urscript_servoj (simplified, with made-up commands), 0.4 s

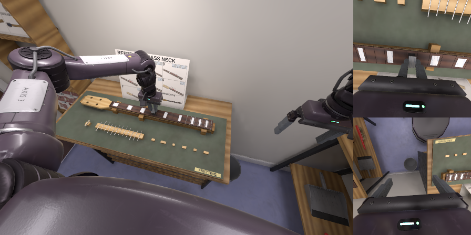R joints -22 134 25 119 -65 33 145, 420 -288 305, 0 0 -100, 0 100 0, 110. L joints 91 42 -111 79 -70 5 129, 544 272 93, 0 -1 -100, -2 100 -1, 19. Torso joints 835. Base. Head 16 54. Camera 126 24 676, 56 15 -82, 27 -96 0
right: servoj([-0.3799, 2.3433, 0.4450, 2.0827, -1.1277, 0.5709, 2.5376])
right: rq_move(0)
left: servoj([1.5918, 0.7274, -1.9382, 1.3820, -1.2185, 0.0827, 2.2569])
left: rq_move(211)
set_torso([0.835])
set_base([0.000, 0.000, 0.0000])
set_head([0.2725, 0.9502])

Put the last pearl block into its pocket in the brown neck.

right: servoj([-0.3799, 2.3433, 0.4456, 2.0825, -1.1279, 0.5709, 2.5387])
left: servoj([1.5859, 0.7257, -1.9385, 1.3816, -1.2135, 0.0790, 2.2576])
left: rq_move(255)
set_base([0.000, 0.000, -0.0008])
